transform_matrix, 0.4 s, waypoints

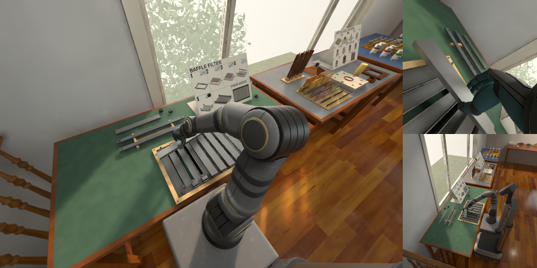R 439 -17 75, 0 -3 -100, 96 28 -1, 30, tips 13 18 104, 18 60 105, 3 61 105. Base. Camera 6 120 652, 56 -33 -76, -51 -86 0
matrix: -0.278 0.961 0.001 0.439 0.960 0.278 -0.033 -0.017 -0.032 -0.008 -0.999 0.075; gripper: 0.030; thumb: 0.013 0.018 0.104; index: 0.018 0.060 0.105; middle: 0.003 0.061 0.105
base: 0.000 0.000 0.000

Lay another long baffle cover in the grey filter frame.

matrix: -0.830 0.546 0.111 0.403 0.543 0.838 -0.064 -0.043 -0.128 0.008 -0.992 0.078; gripper: 0.015; thumb: 0.014 0.028 0.102; index: 0.018 0.053 0.103; middle: 0.003 0.058 0.104
